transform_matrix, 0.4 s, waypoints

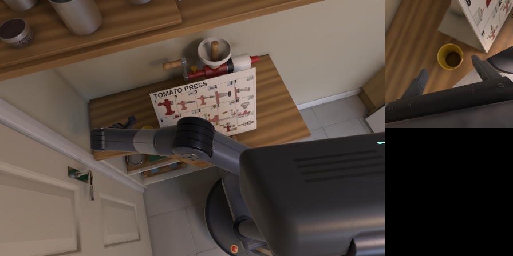R 396 463 127, 36 -36 -86, -74 -68 -2, 92. Base. Camera -21 281 974, 41 -4 -91, -25 -97 -7
matrix: 0.575 -0.735 0.359 0.396 -0.642 -0.677 -0.359 0.463 0.507 -0.024 -0.861 0.127; gripper: 0.092
base: 0.000 0.000 0.000

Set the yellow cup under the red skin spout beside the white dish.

matrix: 0.579 -0.704 0.412 0.389 -0.579 -0.710 -0.400 0.465 0.574 -0.007 -0.819 0.117
